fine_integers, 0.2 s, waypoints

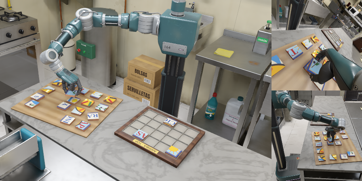R 429 -442 68, 0 -1 -100, -18 98 -1, 49, tips 15 14 124, 23 78 125, 6 78 125, -10 42 57, -22 42 52. Base. Camera 1572 273 897, -82 -26 -52, -34 94 6
42933,-44175,6835,2831,-31285,117,4926,1505,1378,12413,2326,7817,12524,590,7791,12518,-1022,4166,5666,-2175,4160,5162,0,0,0

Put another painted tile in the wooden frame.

44692,-38055,7357,5580,-30914,109,3454,1630,2795,12243,2271,7055,12430,653,7074,12353,-1013,4260,5572,-2155,4158,5107,2,3,-1
